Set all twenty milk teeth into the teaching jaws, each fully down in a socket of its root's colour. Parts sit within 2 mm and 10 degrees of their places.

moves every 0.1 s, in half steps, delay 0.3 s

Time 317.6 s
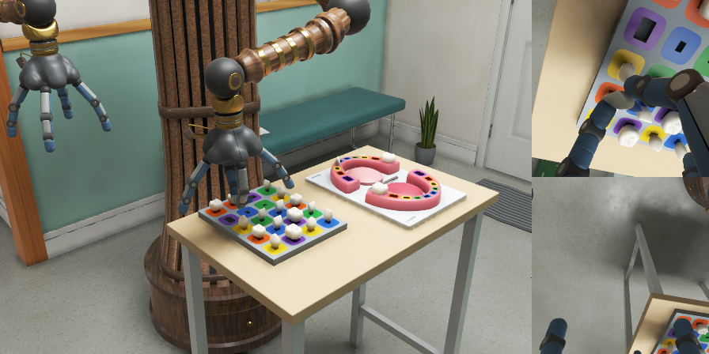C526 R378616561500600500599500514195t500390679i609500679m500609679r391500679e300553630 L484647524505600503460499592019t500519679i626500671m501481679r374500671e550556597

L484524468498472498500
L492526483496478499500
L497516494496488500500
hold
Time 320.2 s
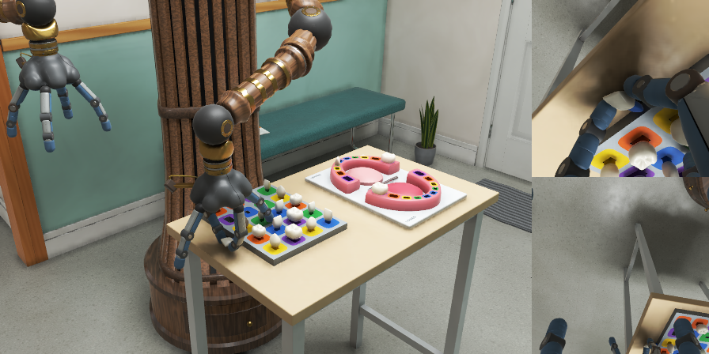C526 R378616561500600500599500514195t500390679i609500679m500609679r391500679e300553630 L479667514505600504435500576019t500519679i626500671m500481679r374500671e531566596

L507484509497500504500
L509486507497500504500
L509488507497500504500
L509488509497500504500t500496498i502500499m499505498r498500499
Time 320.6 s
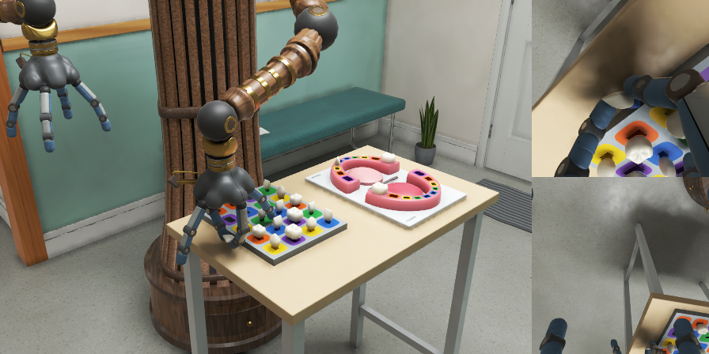C526 R377616561500600500599500514195t500390679i609500679m500609679r391500679e300553630 L480665515503600503435500576018t500518679i626500671m501481679r374500671e537566597

L507488509i503500499r497500498
L509490509i504500498r496500498
L509490511
L511492511
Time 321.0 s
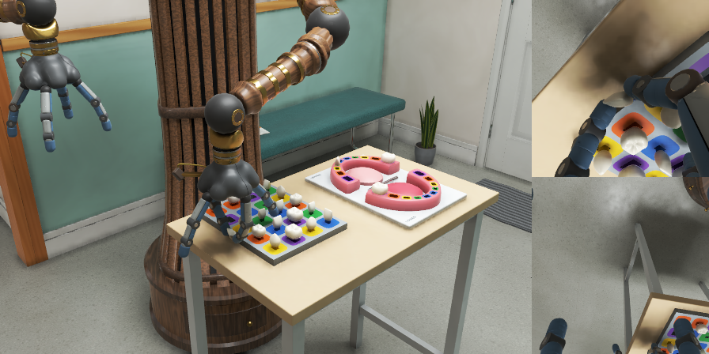C526 R378616561500600500599500514195t500390679i609500679m500609679r391500679e300553630 L482663516500600500435500576018t500518679i627500671m500481679r374500671e542566598

L511492509
L511494511
L511496511e506494499
L511496511t500497498i501500499r499500499
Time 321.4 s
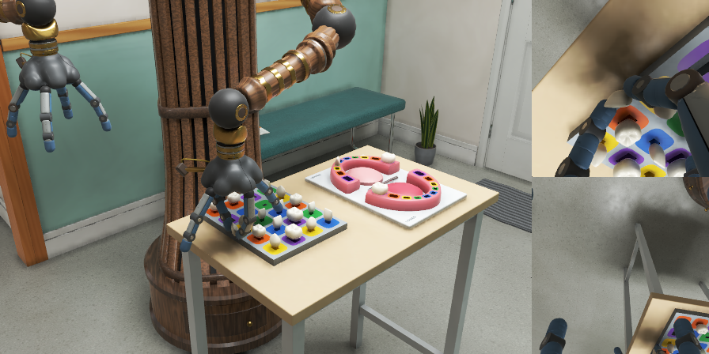C526 R378616561500600500599500514195t500390679i609500679m500609679r391500679e300553630 L484661518500600500435500576018t500518679i630500669m500480680r370500669e546565599

hold
hold
L502498504
hold
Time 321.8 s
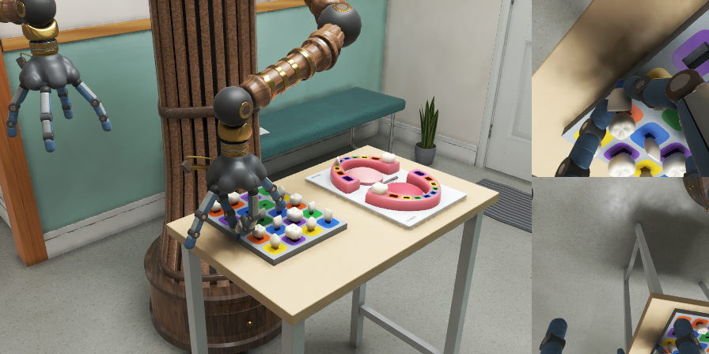C526 R378616561500600500599500514195t500390679i609500679m500609679r391500679e300553630 L486661519500600500435500576018t500518678i631500669m500481680r370500669e549565600

L502498502
L498492500
L496486499
L498474500
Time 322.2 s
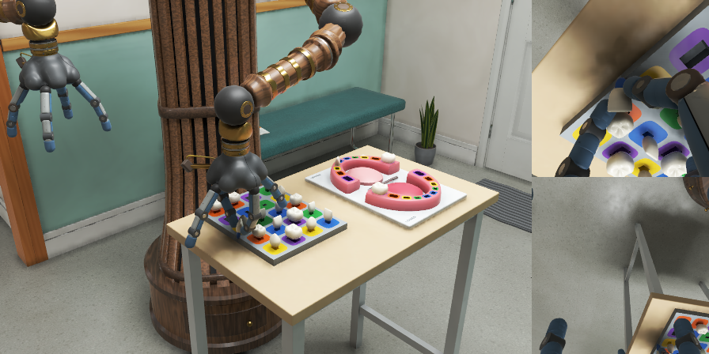C526 R378616561500600500599500514195t500390679i609500679m500609679r391500679e300553630 L486660520500600500435500576018t500518678i631500668m500481679r369500668e549565600

L502464502
L502454502
L501450506500498500500
L504454518500490498500e512476497
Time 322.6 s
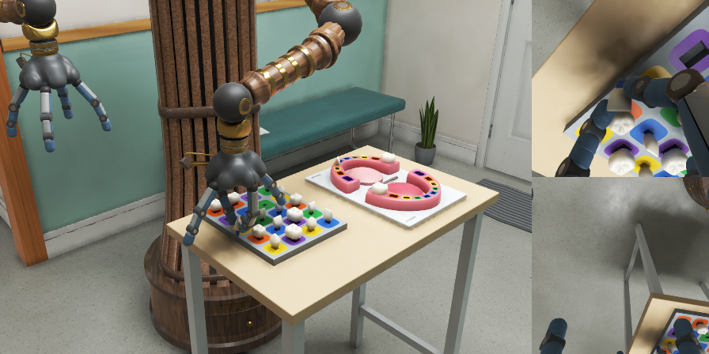C526 R378616561500600500599500514195t500390679i609500679m500609679r391500679e300553630 L485657519500600500435500576018t500518678i631500668m500481679r369500668e550562599

L506464531498482496500
L505478544497474494500
L506490552499468492500
L507494554499466492500i499500501m499506497r501500501
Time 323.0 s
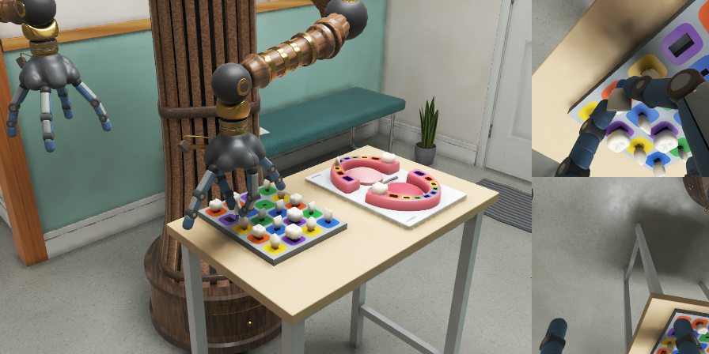C526 R378616561500600500599500514195t500390679i609500679m500609679r391500679e300553630 L486647521501600499431501573018t500518678i631500668m500481679r369500668e555558600

L507498556499466492500i498500501m499507497r502500501e513504506
L507500556501468492500i497500502r503500502e509502505
L507500556501468490500i497500502r503500502
L507504556501466492500i497500502r503500502
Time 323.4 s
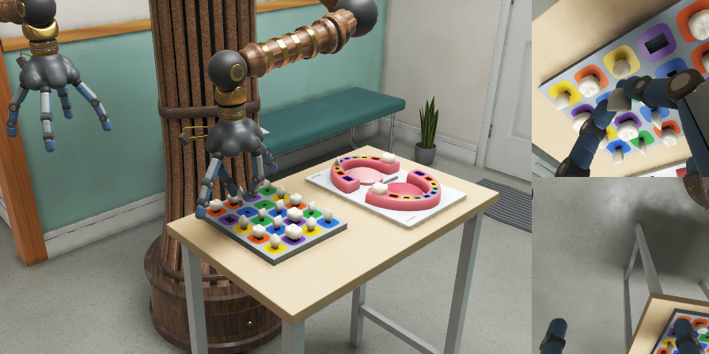C526 R378616561500600500599500514195t500390679i609500679m500609679r391500679e300553630 L487645532507600498416507554017t500518678i631500669m500481679r369500669e560559602

L506510552503468492500
L507514539503472492500
L503518528501478494500e490512499
L502514516502488498500
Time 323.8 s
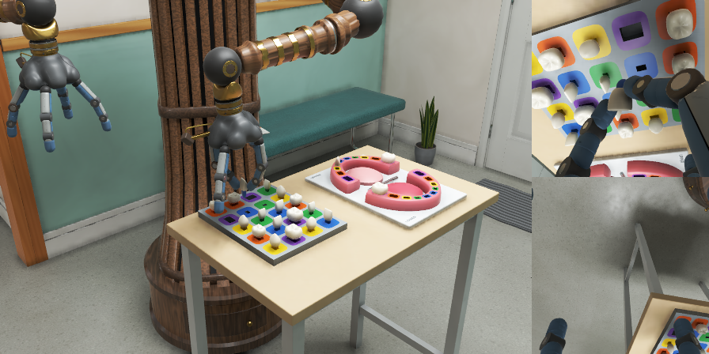C526 R378616561500600500599500514195t500390679i609500679m500609679r391500679e300553630 L488645543513599500407512534017t500518678i628500671m500482679r372500671e563560604

hold
hold
hold
L504510503495500505500
